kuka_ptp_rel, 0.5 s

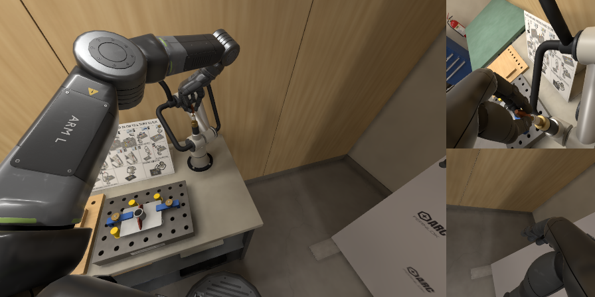R joints 43 104 -22 124 88 -73 40, 349 -422 434, 0 0 -100, 99 -17 0, 96, tips 15 -12 123, 21 106 124, 4 106 125, -13 107 122, -28 104 102. L joints 113 9 -123 47 99 -115 136, 564 234 407, -1 4 -100, 35 -94 -4, 2, tips 15 -37 124, 24 -53 125, 6 -56 125, -11 -43 56, -22 -42 51. Torso joints 375. Base. Head 12 44. Camera 73 15 711, 70 15 -70, 21 -98 0

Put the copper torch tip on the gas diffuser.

R: PTP_REL {A1 -0.02, A2 -0.02, A3 0.05, A4 0.03, A5 -0.01, A6 -0.04, A7 0.04}
L: PTP_REL {A1 -0.55, A2 0.47, A3 0.15, A4 0.93, A5 -0.20, A6 0.56, A7 0.85}
L: GRIP(0.0)
